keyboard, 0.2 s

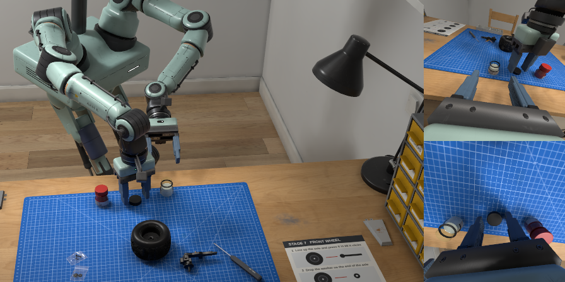R -147 1023 1177, 0 100 0, -88 0 -48, 48. L -81 987 1297, 16 34 -93, -99 0 -17, 66. Camera 1798, 3 58 81, 100 -5 0

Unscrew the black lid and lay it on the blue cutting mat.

R> a1 r29 w2
